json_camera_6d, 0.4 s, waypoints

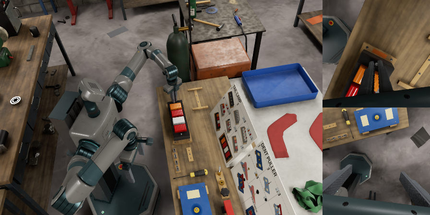R -106 255 1258, 10 66 74, -26 74 -62, 128. L 90 -52 1990, 11 66 74, 73 -56 39, 10. Base. Camera 1541, -11 -66 -75
{"right": {"position": [-0.106, 0.255, 1.258], "rotation": [0.959, 0.133, -0.251, -0.264, 0.740, -0.619], "gripper": 0.128}, "left": {"position": [0.090, -0.052, 1.990], "rotation": [-0.673, -0.502, 0.543, 0.732, -0.558, 0.392], "gripper": 0.010}, "base": [0.000, 0.000, 0.000]}

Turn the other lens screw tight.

{"right": {"position": [-0.108, 0.256, 1.258], "rotation": [0.959, 0.133, -0.250, -0.264, 0.741, -0.618], "gripper": 0.128}, "left": {"position": [0.089, -0.058, 1.984], "rotation": [-0.673, -0.503, 0.543, 0.732, -0.558, 0.391], "gripper": 0.017}, "base": [0.000, 0.000, 0.000]}
